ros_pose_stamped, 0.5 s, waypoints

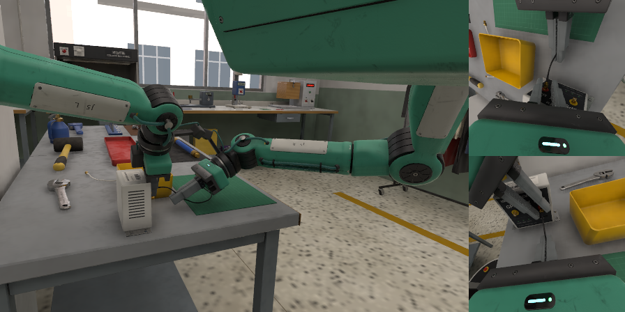R 546 -48 26, 16 85 -50, 98 -20 -2, 1. L 553 10 61, 47 -9 -88, -86 17 -48, 18. Base. Camera -74 249 296, 78 -58 -23, -59 -81 5
right_pose: {position: {x: 0.5460, y: -0.0484, z: 0.0260}, orientation: {x: -0.672, y: -0.544, z: -0.385, w: 0.323}}
right_gripper: {position: 0.0010}
left_pose: {position: {x: 0.5530, y: 0.0098, z: 0.0615}, orientation: {x: -0.615, y: 0.748, z: -0.192, w: 0.160}}
left_gripper: {position: 0.0184}
base: {forward: 0.0000, left: 0.0000, turn_left: 0.000}

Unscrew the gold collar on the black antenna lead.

right_pose: {position: {x: 0.5463, y: -0.0485, z: 0.0258}, orientation: {x: -0.672, y: -0.544, z: -0.385, w: 0.323}}
right_gripper: {position: 0.0000}
left_pose: {position: {x: 0.5586, y: 0.0083, z: 0.0604}, orientation: {x: -0.635, y: 0.767, z: 0.075, w: -0.061}}
base: {forward: 0.0000, left: -0.0001, turn_left: -0.001}
